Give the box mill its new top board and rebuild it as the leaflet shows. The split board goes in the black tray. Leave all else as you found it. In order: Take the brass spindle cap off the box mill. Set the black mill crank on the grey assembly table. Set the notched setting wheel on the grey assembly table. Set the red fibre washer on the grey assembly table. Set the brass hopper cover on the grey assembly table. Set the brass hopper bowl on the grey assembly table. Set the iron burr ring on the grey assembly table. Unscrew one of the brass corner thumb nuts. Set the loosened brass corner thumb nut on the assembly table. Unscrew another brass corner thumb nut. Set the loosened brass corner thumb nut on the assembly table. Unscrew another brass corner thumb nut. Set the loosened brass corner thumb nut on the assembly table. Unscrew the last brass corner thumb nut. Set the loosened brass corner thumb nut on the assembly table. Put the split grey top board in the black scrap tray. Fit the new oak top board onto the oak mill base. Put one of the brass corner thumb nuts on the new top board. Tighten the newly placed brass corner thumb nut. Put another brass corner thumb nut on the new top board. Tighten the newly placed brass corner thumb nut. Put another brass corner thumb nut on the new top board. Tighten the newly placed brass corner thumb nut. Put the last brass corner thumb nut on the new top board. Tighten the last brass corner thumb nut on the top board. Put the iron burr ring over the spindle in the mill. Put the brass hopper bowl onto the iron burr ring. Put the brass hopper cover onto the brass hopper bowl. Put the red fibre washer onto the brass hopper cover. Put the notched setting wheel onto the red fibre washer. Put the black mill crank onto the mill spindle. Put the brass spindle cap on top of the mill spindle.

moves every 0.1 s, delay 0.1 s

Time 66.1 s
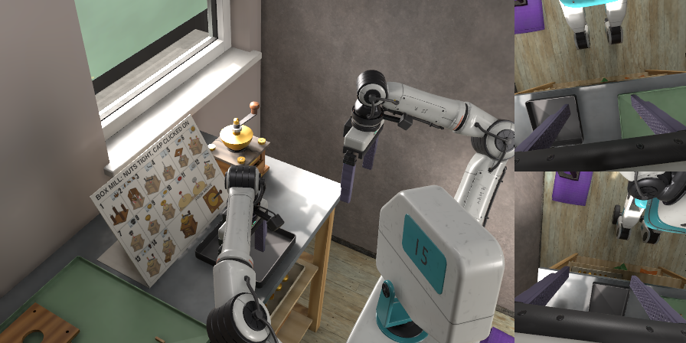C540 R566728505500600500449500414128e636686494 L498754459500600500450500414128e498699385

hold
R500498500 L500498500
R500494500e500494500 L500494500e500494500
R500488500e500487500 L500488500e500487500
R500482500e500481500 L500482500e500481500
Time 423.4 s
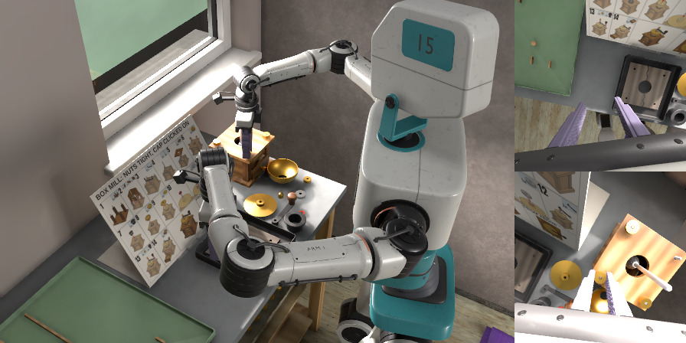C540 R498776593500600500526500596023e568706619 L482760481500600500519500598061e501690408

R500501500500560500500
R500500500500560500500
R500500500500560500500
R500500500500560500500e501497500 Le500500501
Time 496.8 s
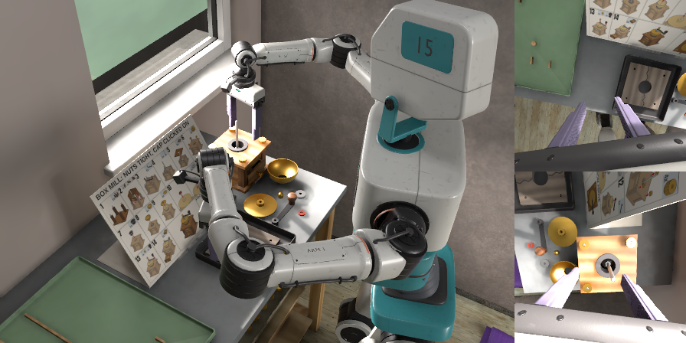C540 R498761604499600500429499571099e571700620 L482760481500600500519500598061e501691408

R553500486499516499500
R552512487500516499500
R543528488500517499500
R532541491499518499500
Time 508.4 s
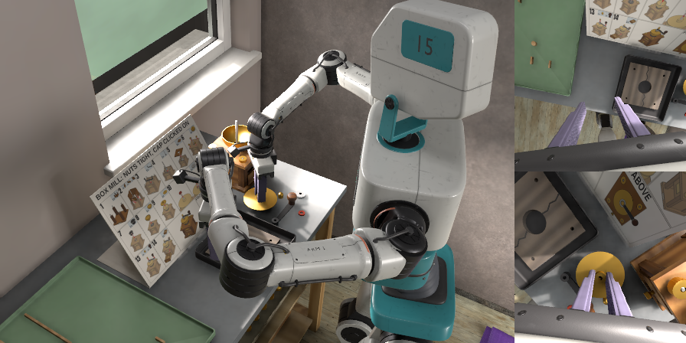C540 R508794565500600500473500596023e562712615 L482760481500600500519500598061e501690408

R500449500500488500500
R500448501500488500500
R499449503500488499500
R497451507501488499500
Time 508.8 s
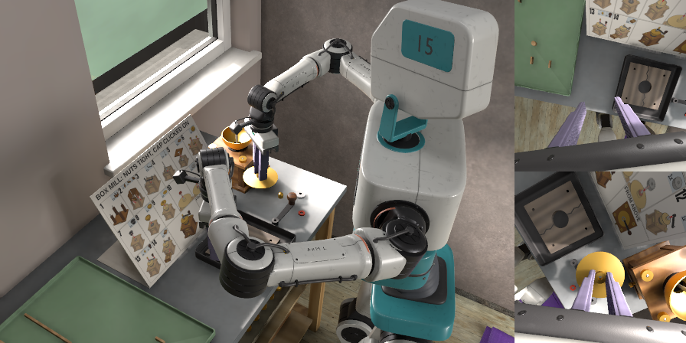C540 R508772565499600499457500590023e564703616 L482760481500600500519500598061e501690408

R492454515501487500500
R489458523500486500500e504483500
R485466532500486500500e505488501
R482475539500486500500e504493501
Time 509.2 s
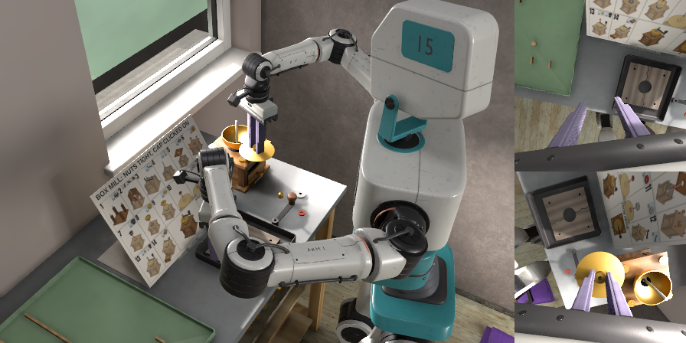C540 R505752573500600500439500580023e565696616 L482760481500600500519500598061e501690408

R480483543500487500500e502495500
R479489545501488500500
R479493545501488500500
R480496543501488501500
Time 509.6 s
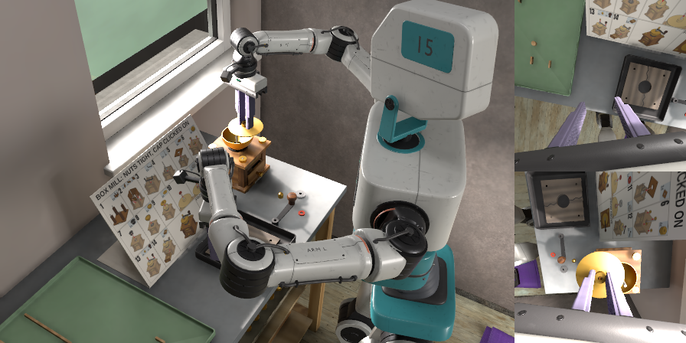C540 R496746592501600499425501567023e566693616 L482760481500600500519500598061e501691408

R484501535501490501500
R489506525501492501500
R494505512
R497502503501498500500
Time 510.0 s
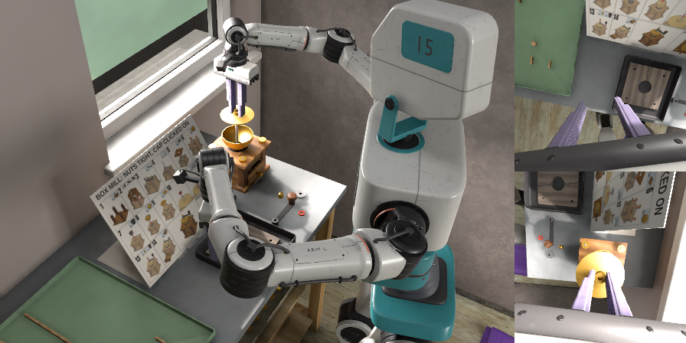C540 R490746605500600499417501556023e563694615 L482760481500600500519500598061e501691408

R499500500
hold
hold
hold
R500508499
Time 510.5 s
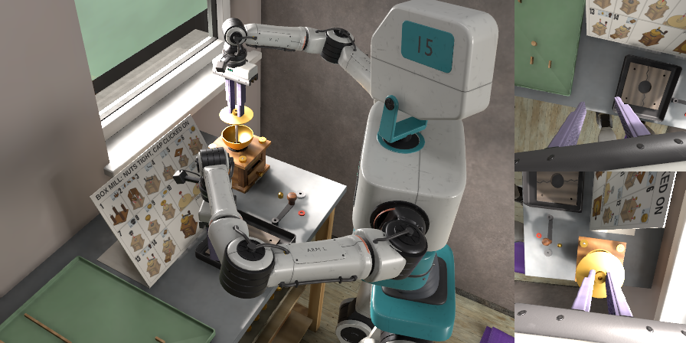C540 R490747606500600500416500555023e563694615 L482760481500600500519500598061e501691408

R500515500
R500514501
R500509500
R500507499
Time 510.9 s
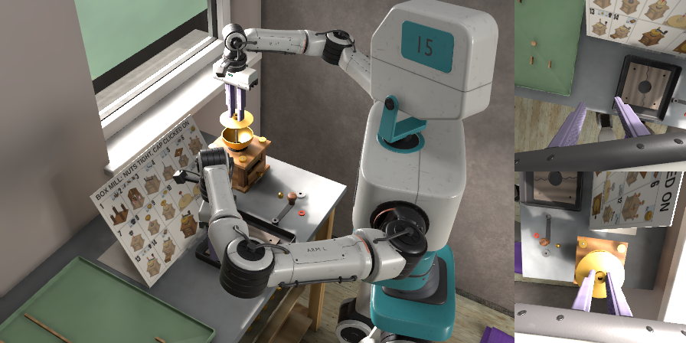C540 R490751606500600500416500555023e563696615 L482760481500600500519500598061e501691408

R500505500
R500503500
R500501500
hold
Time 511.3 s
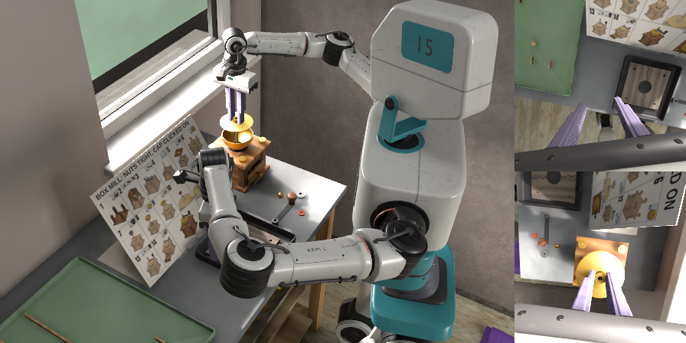C540 R490754605500600500416500555023e563697616 L482760481500600500519500598061e501691408

hold
R500509500
R501519500
R501522500
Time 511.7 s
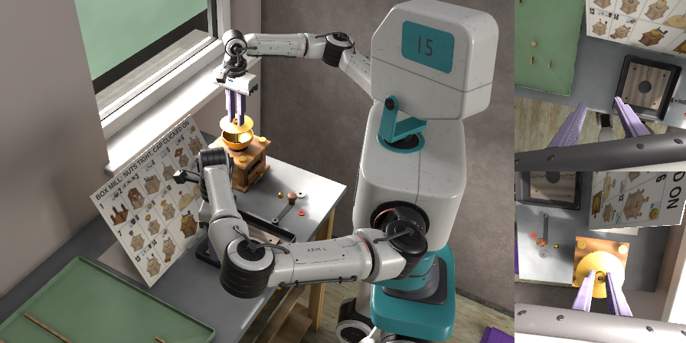C540 R490757605500600500416500555023e563698616 L482760481500600500519500598061e501691408

R500519500
R500514500
R500510500
hold
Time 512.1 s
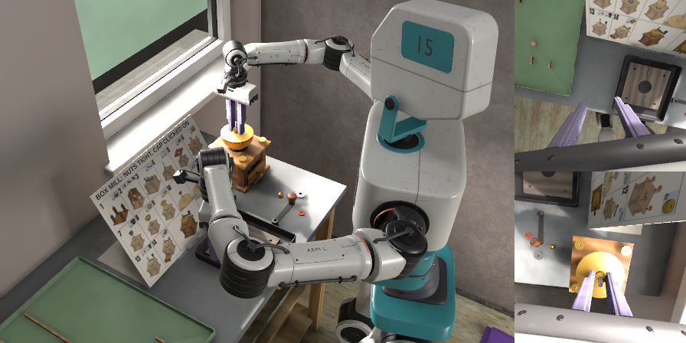C540 R490764605500600500416500555023e564701616 L482760481500600500519500598061e501691408

hold
R500500500
hold
R500500500500500500517
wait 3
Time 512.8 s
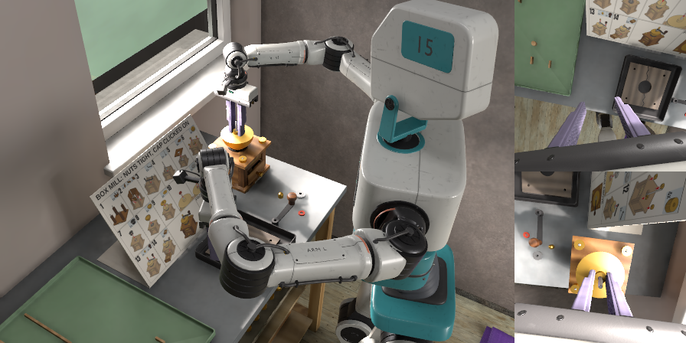C540 R490765605500600500416500555023e564702616 L482760481500600500519500598061e501691408

hold
hold
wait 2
R500482500500507500500
R501464499500514500500
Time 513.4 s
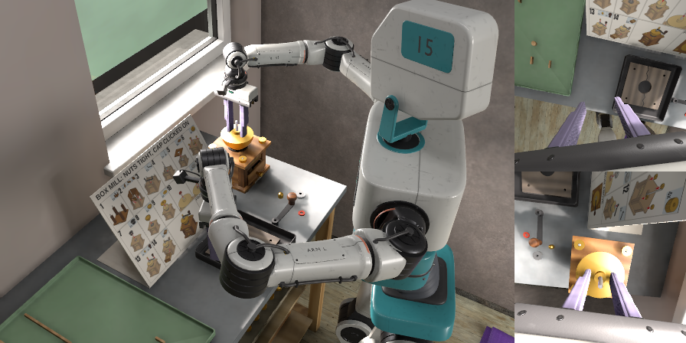C540 R490764605501600500417500556040e564702616 L482760481500600500519500598061e501691408

R505453495500521500500e501479498
R512454489500526500496
R523473479500530500500
R533497470500531500500
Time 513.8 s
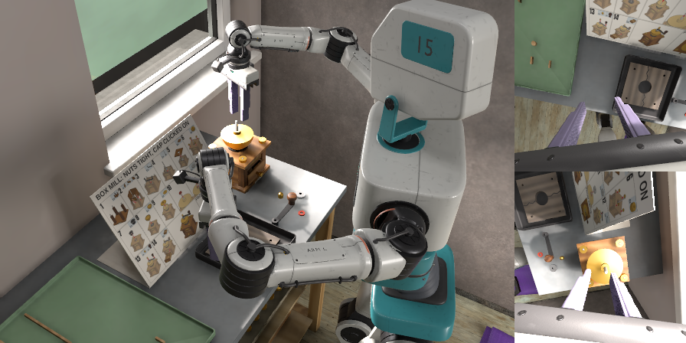C540 R493745602499600500441500580040e565694616 L482760481500600500519500598061e501691408

R536517467500527500500
R534528467499523499500
R534533467499521499500
R533534468499520499500
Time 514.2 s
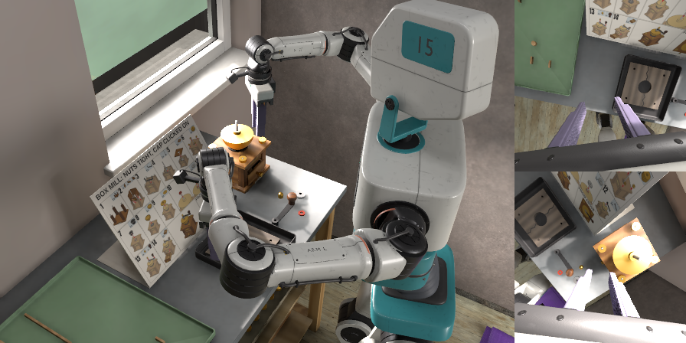C540 R507751590499600501472499596036e574696621 L482760481500600500519500598061e501691408

R533533468499519500500
R533533468499519500500e510507504
R533533469499520499500
R533533469499520499500
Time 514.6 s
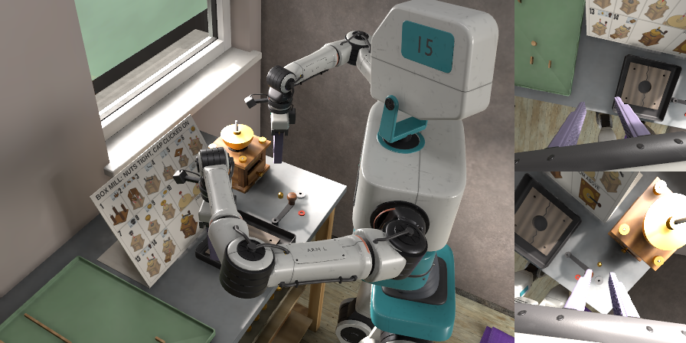C540 R523767574499600501504499600036e579700623 L482760481500600500519500598061e501691408

R531536470499520500500
R529539473499520500500
R524543477500521500500
R519545482500521500500
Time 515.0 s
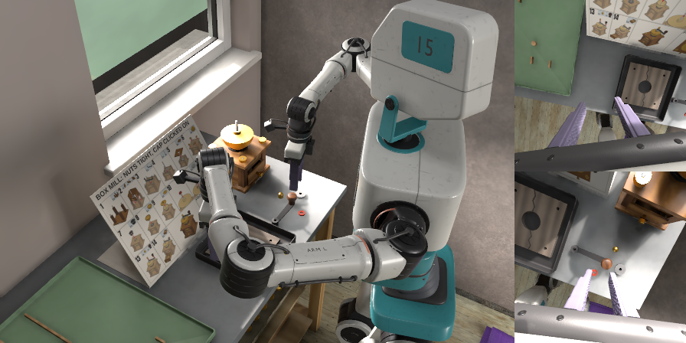C540 R536784562500600500534500594036e579706623 L482760481500600500519500598061e501691408

R512540488499517500500e492515496
R506531495499513500500e496512497
R501517499500507500500
hold
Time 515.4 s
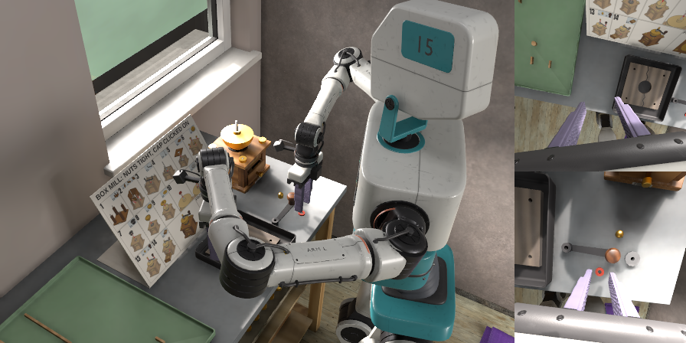C540 R540799557500600500555500584036e575713621 L482760481500600500519500598061e501690408

hold
hold
hold
R500507500
R500513500
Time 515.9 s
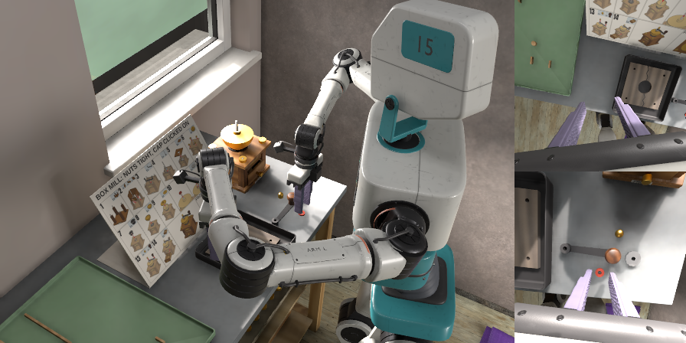C540 R540800557500600500555500583036e575714621 L482760481500600500519500598061e501691408

R500514500
R500512500
R500507500
R500502500
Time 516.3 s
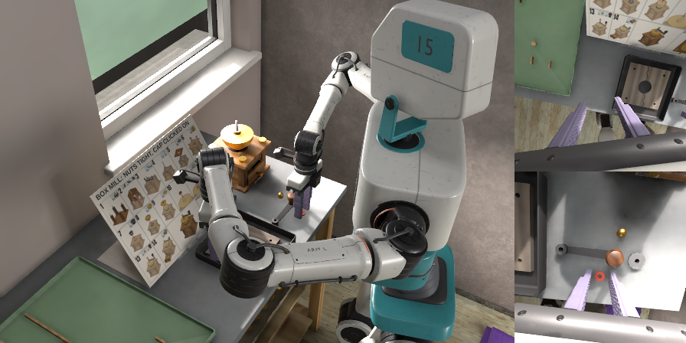C540 R540806557500600500555500583036e574717621 L482760481500600500519500598061e501691408

hold
R500500500500500500464
hold
hold
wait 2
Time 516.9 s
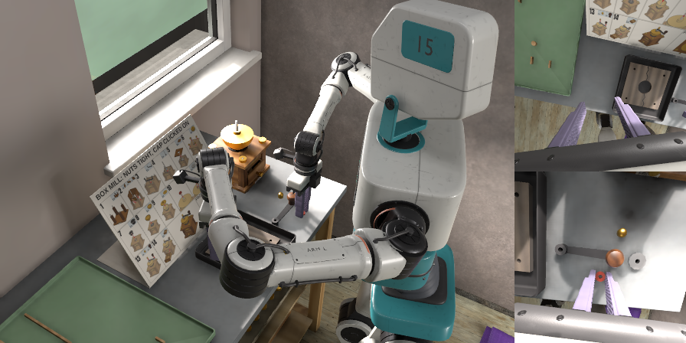C540 R540806557500600500555500583020e574717621 L482760481500600500519500598061e501690408

hold
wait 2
R500482500500493500500
R499463500500485500500
R497452503500479500500
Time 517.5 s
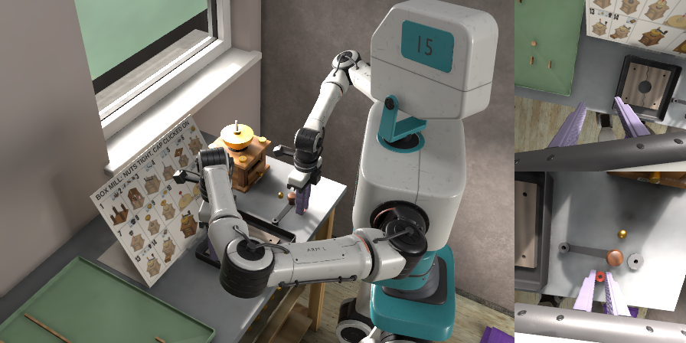C540 R540800557499600500549500587019e575716621 L482760481500600500519500598061e501691408

R493448507500476499500e507473505
R487449513500474499500e507474503 Le500500500
R480453518500473499500e508479503
R473460525500473499500e505486501
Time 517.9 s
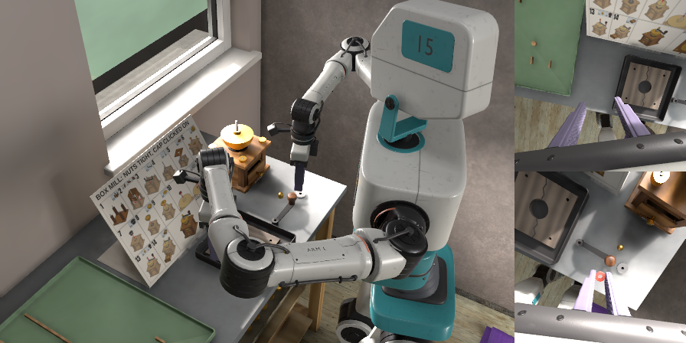C540 R536779561500600500514500599019e578705623 L482760481500600500519500598061e501690408

R468466530500474500500e503489500
R465472533500476500500e499492499
R464476535500476500500e494493497
R463478535501476501500e491492496
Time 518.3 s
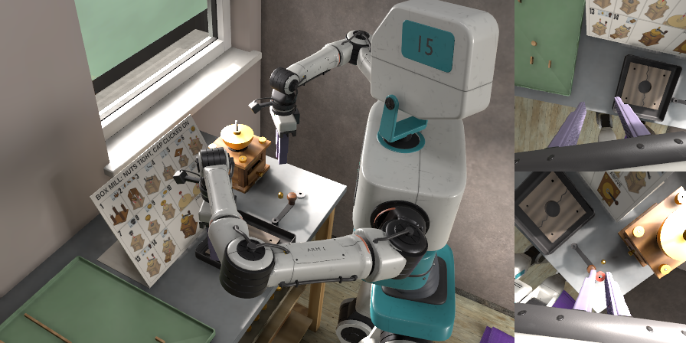C540 R522764575501600499477501597019e580700623 L482760481500600500519500598061e501691408

R462478535501477501500
R462478535501477501500
R463479536501476501500
R462480536501475501500
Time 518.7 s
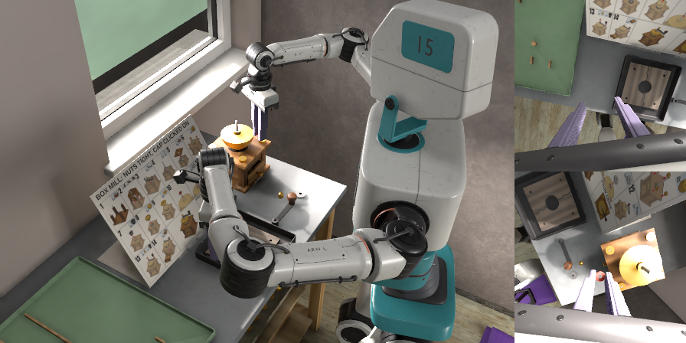C540 R506755590501600499445501583019e575697621 L482760481500600500519500598061e501691408

R463482535501476501500
R469490529501478501500
R478498521501482501500
R489502511501489500500
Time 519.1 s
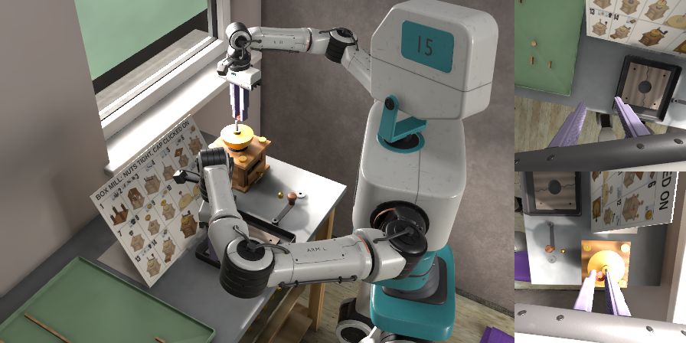C540 R493749603500600499422501563019e565695616 L482760481500600500519500598061e501691408

R496501504
hold
hold
R500506500
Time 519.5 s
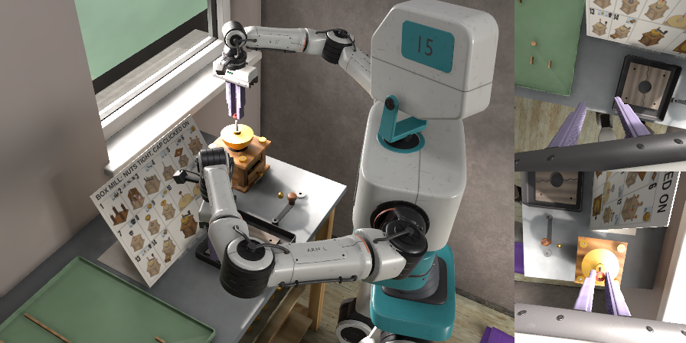C540 R490749605501600500417501555019e563695615 L482760481500600500519500598061e501691408

R500511500500500501500
R500511500
R500508500
R500507500
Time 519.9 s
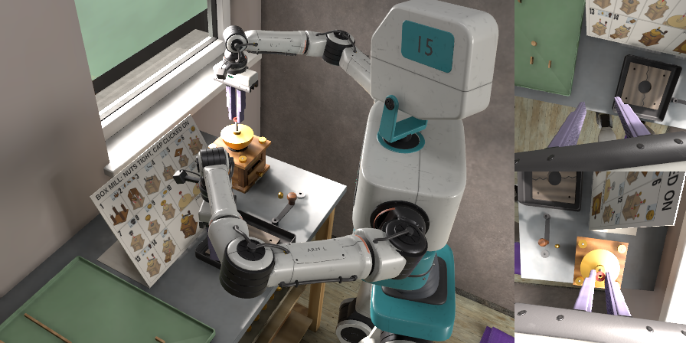C540 R490753605500600500417500555019e564696616 L482760481500600500519500598061e501691408

R500506500
hold
R500501500
hold
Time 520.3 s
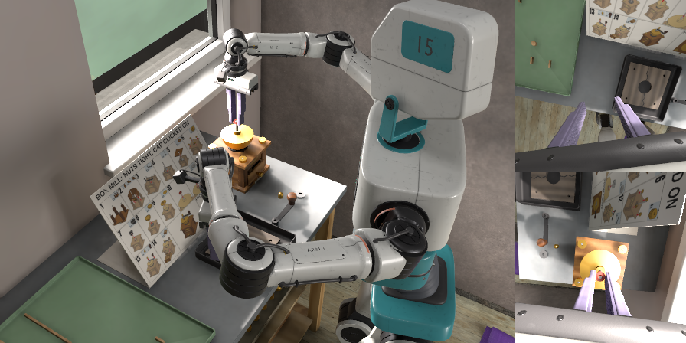C540 R490755605500600500417500555019e564697616 L482760481500600500519500598061e501691408

hold
R500511500
R500520500
R500519500
R500512500
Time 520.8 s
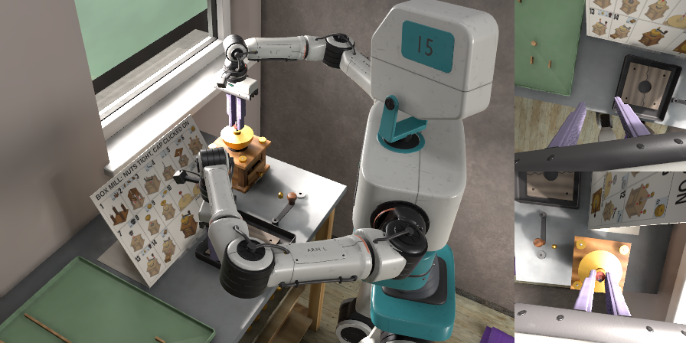C540 R490760606500600500417500555019e564699616 L482760481500600500519500598061e501691408

hold
hold
hold
R500500500500500500517
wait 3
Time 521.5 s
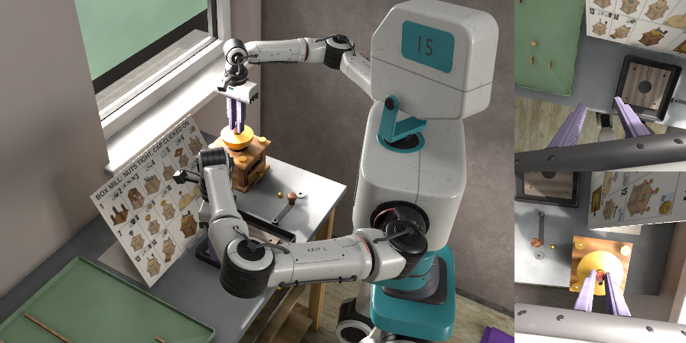C540 R490762606500600500417500555019e564700617 L482760481500600500519500598061e501691408

hold
hold
hold
hold
R501484499
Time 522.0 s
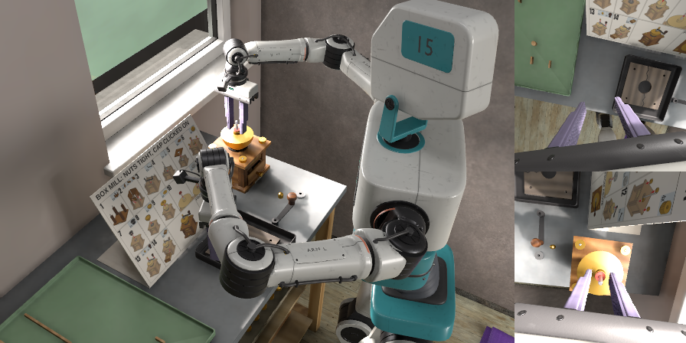C540 R490762606500600500417500555036e564700617 L482760481500600500519500598061e501691408

R505468499500500500512e503485500
R517463497
R531472495
R540495493
